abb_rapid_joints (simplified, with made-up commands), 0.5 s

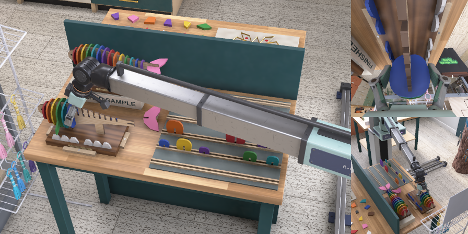R joints 13 89 284 283 5 -68 -14, 1135 -235 92, 38 0 -93, 1 100 0, 83. Torso joints 654. Base. Camera 412 955 1384, 20 -68 -70, -97 -25 -4
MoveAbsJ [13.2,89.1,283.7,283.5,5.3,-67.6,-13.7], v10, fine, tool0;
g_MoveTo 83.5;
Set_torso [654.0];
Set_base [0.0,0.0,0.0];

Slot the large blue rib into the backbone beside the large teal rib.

MoveAbsJ [13.2,88.9,283.6,283.4,5.3,-67.3,-13.7], v10, fine, tool0;
g_MoveTo 95.6;
Set_base [0.0,-0.1,0.0];
